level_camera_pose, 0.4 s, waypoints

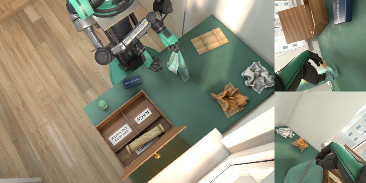R 79 1106 628, 23 93 -27, 62 -36 -70, 0, tips 16 40 126, 24 51 125, 8 49 126, -10 43 56, -22 42 51. L -12 1296 636, 86 51 1, 1 -2 100, 31, tips 15 -24 124, 24 -70 125, 6 -70 125, -10 -40 66, -21 -39 60. Base. Camera 2203, -11 93 34, 99 12 0
R520777407523593473562464430000t500500500i500500500m500500500r500500500l500500500 L497824409586551501501498600031t500500500i500500500m500500500r500500500l500500500 B500500500

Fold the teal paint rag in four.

Rt501522491i498492496m497489494 L501825409591540508492499600031
